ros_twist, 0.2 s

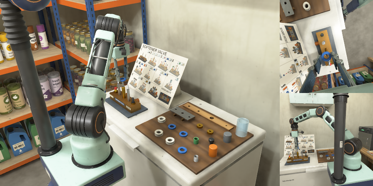R 447 447 188, -1 0 -100, -100 0 1, 38. Base. Camera -235 -722 784, 50 73 -46, 81 -59 -7

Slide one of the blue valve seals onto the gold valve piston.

twist: {linear: {x: 0.000, y: 0.000, z: -0.095}, angular: {x: 0.00, y: 0.00, z: 0.00}}
gripper: {position: 0.029}
cmd_vel: {linear: {x: 0.000, y: 0.000}, angular: {z: 0.00}}
